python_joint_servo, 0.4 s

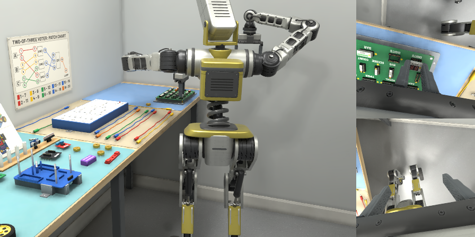R joints 133 49 -97 119 -53 99 -108, 310 -171 267, 0 -1 -100, 0 -100 1, 110. L joints 77 48 -79 119 -97 95 142, 378 168 50, 0 0 -100, -96 30 0, 23. Torso joints 326. Base. Camera -1607 155 536, 95 1 -30, 2 -100 2
right.servo_j([2.324, 0.850, -1.689, 2.080, -0.921, 1.729, -1.890])
right.gripper.move(0.110)
left.servo_j([1.347, 0.837, -1.376, 2.073, -1.691, 1.665, 2.486])
left.gripper.move(0.023)
torso.move(0.326)
base.move(0.000, 0.000, 0.000)

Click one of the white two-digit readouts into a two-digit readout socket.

left.servo_j([1.329, 0.834, -1.388, 2.066, -1.713, 1.649, 2.482])
left.gripper.move(0.000)
